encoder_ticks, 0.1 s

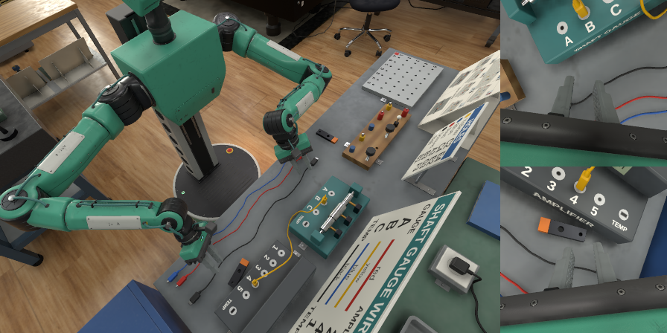R joints 98 70 -107 115 58 -58 16, 622 -385 923, 58 -2 -81, 51 -77 39, 26. L joints 69 17 -67 102 45 -107 28, 624 32 938, 43 10 -90, -57 -74 -35, 26. Torso joints 581. Base. Camera 903 -407 1726, -45 34 -82, 73 67 -11
3163,2848,831,3356,2711,1392,2232,26,2837,2247,1281,3205,2565,832,2370,26,581,0,0,2048

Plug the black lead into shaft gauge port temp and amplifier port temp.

3186,2827,819,3329,2770,1334,2126,32,2891,2252,1227,3173,2653,829,2321,32,581,0,0,2048
